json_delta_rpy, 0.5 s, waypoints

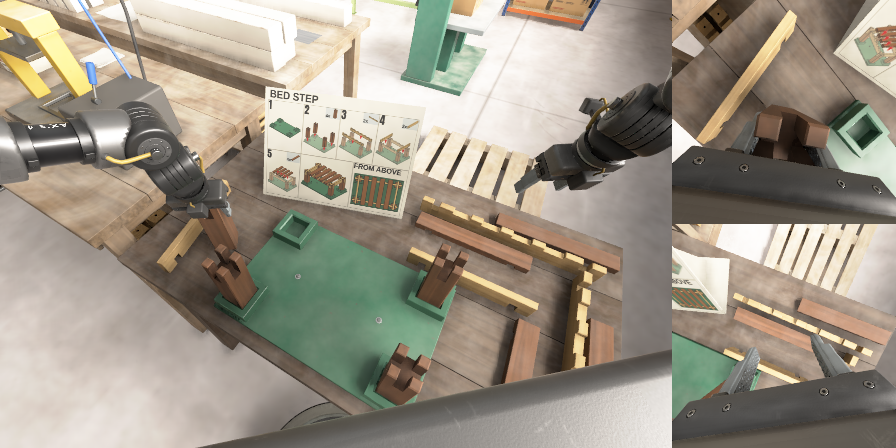R 476 -488 256, 34 -3 -94, -9 -100 0, 72. L 631 193 128, 30 -2 -95, -7 -100 -1, 54. Base. Head -10 53. Camera 124 -13 699, 59 -10 -80, -17 -98 0

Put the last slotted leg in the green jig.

{"right": {"position": {"x": -0.7, "y": -0.1, "z": 0.3}}, "left": {"position": {"x": -0.6, "y": -61.0, "z": 53.9}, "rotation": {"roll": -0.3, "pitch": -0.1, "yaw": -11.3}, "grip": 0.35}, "base": {"forward": 0.1, "left": 0.0, "turn_left": 0.0}}
